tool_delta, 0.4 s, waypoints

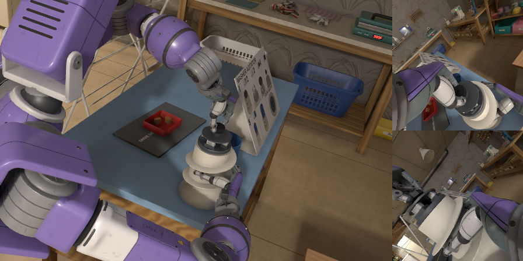R 174 692 950, -60 1 80, 80 -10 60, 96, tips 14 -13 122, 21 104 125, 4 101 126, -13 117 116. L 162 561 962, 0 100 0, -67 0 -74, 17, tips 18 -25 124, 14 -69 125, 7 -45 63, -10 -43 55. Base. Camera 807, 9 52 85, 98 -17 0

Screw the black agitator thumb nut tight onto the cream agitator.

R500500500501500500490t500527504i500492503m501487501r500495502 L500500500500500501501t500501500i500499500m500501501r500501500 B500500500
